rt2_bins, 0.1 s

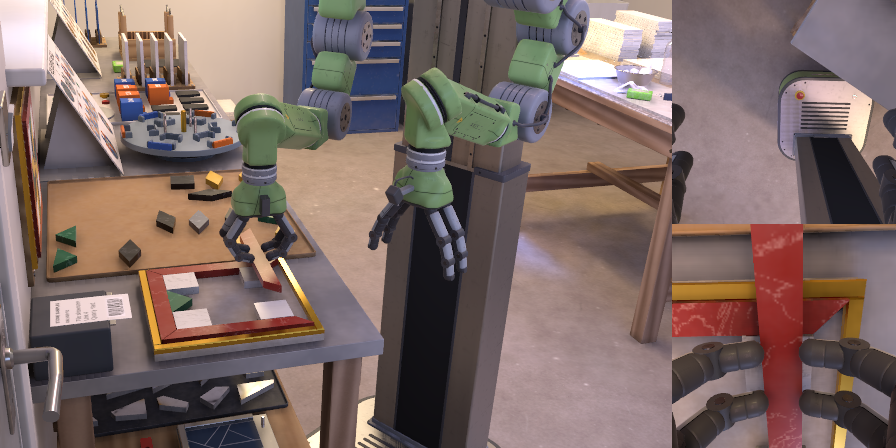R 408 -78 55, 0 -1 -100, -86 52 0, 20, tips 18 -19 130, 18 17 130, -18 17 130, -18 -18 131. L 330 205 137, 0 0 -100, 0 -100 0, 126, tips 18 74 147, 18 -74 147, -18 -74 147, -18 74 147. Base. Camera 1304 841 682, -71 -59 -40, -65 76 5

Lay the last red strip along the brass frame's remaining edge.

0 130 143 128 128 128 128 245 128 128 128 128 128 128 128 128 128 128 128 128 128 128 128 128 128 128 0 128 128 128 128 128 128 128 128 128 128 128 128 128 128 128
